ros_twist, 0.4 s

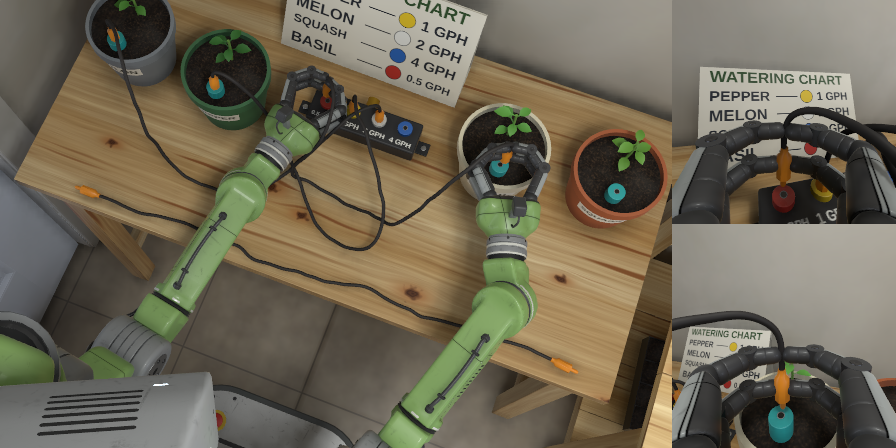R 667 -245 998, 96 28 3, 28 -96 0, 0, tips 19 -9 129, 18 6 130, -18 10 128, -18 -14 129. L 716 67 905, 97 -24 1, -24 -97 1, 0, tips 18 8 128, 18 -7 130, -18 -12 128, -18 12 129. Base. Camera 102 -175 2226, 27 10 -96, 36 -93 0

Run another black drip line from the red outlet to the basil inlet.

right_twist: {linear: {x: 0.004, y: 0.002, z: 0.000}, angular: {x: 0.00, y: 0.00, z: 0.00}}
right_gripper: {position: 0.000}
right_thumb: {thumb_x: 0.000, thumb_y: 0.000, thumb_z: 0.000}
right_index: {index_x: 0.000, index_y: 0.000, index_z: 0.000}
right_middle: {middle_x: 0.000, middle_y: 0.000, middle_z: 0.000}
right_ring: {ring_x: 0.000, ring_y: 0.000, ring_z: 0.000}
left_twist: {linear: {x: 0.001, y: 0.001, z: -0.003}, angular: {x: 0.00, y: 0.00, z: 0.00}}
left_gripper: {position: 0.000}
left_thumb: {thumb_x: 0.000, thumb_y: 0.000, thumb_z: 0.000}
left_index: {index_x: 0.000, index_y: 0.000, index_z: 0.000}
left_middle: {middle_x: 0.000, middle_y: 0.000, middle_z: 0.000}
left_ring: {ring_x: 0.000, ring_y: 0.000, ring_z: 0.000}
cmd_vel: {linear: {x: 0.000, y: 0.000}, angular: {z: 0.000}}
